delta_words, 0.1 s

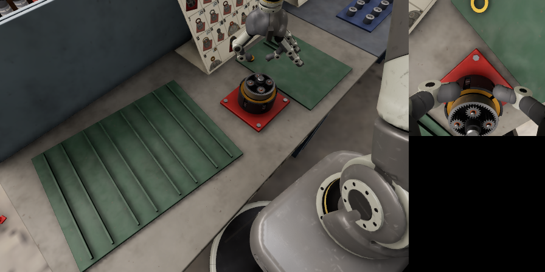R 162 555 605, 0 100 -1, 100 0 0, 42, tips 0 -33 157, 30 124 157, 0 32 160, -30 123 158. Base. Camera 670, -2 86 50, 100 2 0

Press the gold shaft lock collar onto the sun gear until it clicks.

R down 25 away 53 tipaway 1 open 1t500500500i500500500m500500500r500502498 B500500500
